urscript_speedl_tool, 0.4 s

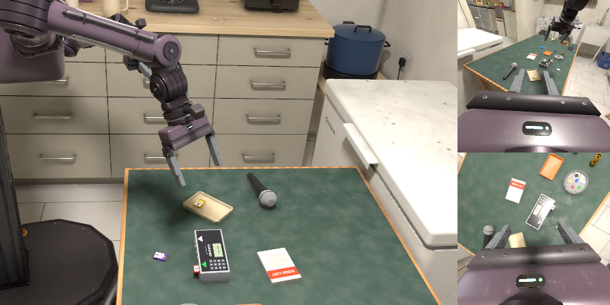R -15 667 977, 38 89 -26, -72 11 -68, 100. L -154 620 1380, 57 23 -79, -81 0 -59, 36. Camera 897, 4 53 85, 100 -8 0

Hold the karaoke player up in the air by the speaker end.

speedl(in_tool([0.007, -0.034, 0.022, -0.36, -0.09, 0.62]), a=5) # right
rq_move(23) # right
speedl(in_tool([0.018, 0.079, 0.127, 0.06, 0.10, -0.03]), a=5) # left
rq_move(172) # left
